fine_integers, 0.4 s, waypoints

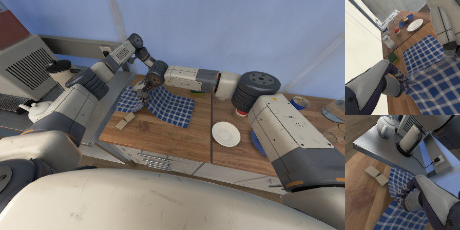R 500 235 122, 0 0 -100, 31 95 0, 1, tips 13 34 125, 24 50 125, 6 51 126, -10 43 56, -22 42 51. L 674 205 120, 0 0 -100, 3 100 0, 0, tips 16 -34 125, 24 -49 125, 6 -48 124, -10 -43 56, -22 -42 51. Base. Camera 120 13 589, 56 10 -83, 17 -98 0
50022,23545,12175,4868,31035,-8,119,1308,3437,12472,2431,4964,12548,590,5149,12553,-986,4348,5571,-2189,4179,5096,67383,20497,12047,-411,-31381,16,0,1574,-3401,12455,2354,-4931,12540,616,-4824,12373,-980,-4252,5582,-2192,-4184,5086,0,0,0

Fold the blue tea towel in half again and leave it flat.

52191,25452,15037,5770,30776,681,0,1924,6968,10816,1915,3373,11778,474,3521,11624,-996,4372,5547,-2136,4143,5095,69325,21420,14936,364,-31456,-6,0,1868,-6900,10849,1877,-3250,11761,460,-3618,11636,-1019,-4223,5615,-2127,-4107,5150,0,-3,0
